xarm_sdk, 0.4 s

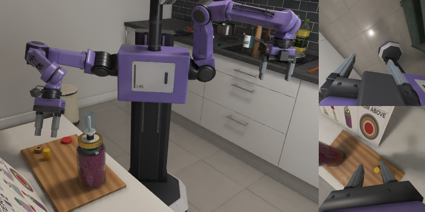R 542 -368 131, 49 -6 -87, -11 -99 0, 47. L 343 475 314, 0 0 -100, 0 -100 0, 94. Base. Camera 1463 -9 687, -91 3 -42, 1 100 6
right.set_servo_cartesian([541.6, -368.2, 130.9, 179.7, -29.8, -6.3])
right.set_gripper_position(424)
left.set_servo_cartesian([343.4, 475.5, 314.3, 180.0, 0.0, 0.0])
left.set_gripper_position(850)
base.move(0.0, 0.0, 0.0)

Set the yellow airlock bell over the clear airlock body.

right.set_servo_cartesian([533.0, -378.8, 79.9, 179.6, -29.7, -6.3])
left.set_servo_cartesian([343.5, 475.6, 314.2, 180.0, 0.0, 0.0])
